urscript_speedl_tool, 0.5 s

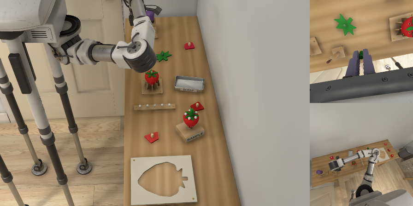R -52 977 1336, 17 99 1, 4 1 -100, 10. Base. Camera 1133, -1 72 69, 100 1 0

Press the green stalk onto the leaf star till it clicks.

speedl(in_tool([0.030, 0.224, 0.037, 0.01, -0.02, 0.00]), a=5)
rq_move(254)
set_base([0.000, 0.000, 0.000])
